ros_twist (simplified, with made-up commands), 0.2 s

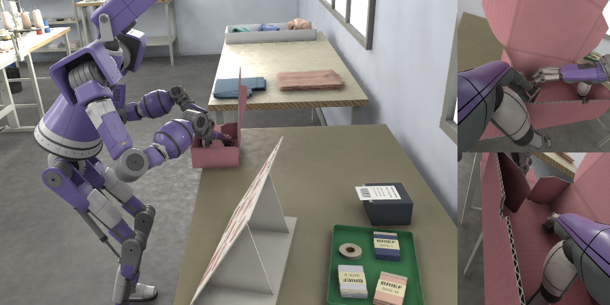R 434 -2 797, 3 2 -100, 57 82 3, 96, tips 15 -37 105, 21 130 107, 5 128 109, -13 131 104. L 361 126 856, -3 -82 -57, -100 7 -4, 66, tips 15 -6 125, 21 -89 125, 4 -85 125, -13 -86 122. Base. Camera 627 -1618 1579, -8 90 -43, 100 6 -5

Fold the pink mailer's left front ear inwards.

right_twist: {linear: {x: 0.000, y: 0.000, z: 0.000}, angular: {x: 0.00, y: 0.00, z: 0.00}}
right_gripper: {position: 0.096}
right_thumb: {thumb_x: 0.000, thumb_y: 0.000, thumb_z: 0.000}
right_index: {index_x: 0.000, index_y: 0.000, index_z: 0.000}
right_middle: {middle_x: -0.005, middle_y: 0.005, middle_z: 0.000}
right_ring: {ring_x: 0.000, ring_y: 0.000, ring_z: 0.000}
left_twist: {linear: {x: 0.004, y: -0.021, z: -0.011}, angular: {x: 0.00, y: 0.00, z: 0.00}}
left_gripper: {position: 0.052}
left_thumb: {thumb_x: 0.000, thumb_y: -0.024, thumb_z: 0.000}
left_index: {index_x: 0.000, index_y: 0.000, index_z: 0.000}
left_middle: {middle_x: 0.000, middle_y: 0.035, middle_z: 0.000}
left_ring: {ring_x: 0.000, ring_y: 0.035, ring_z: 0.000}
cmd_vel: {linear: {x: 0.000, y: 0.000}, angular: {z: 0.00}}
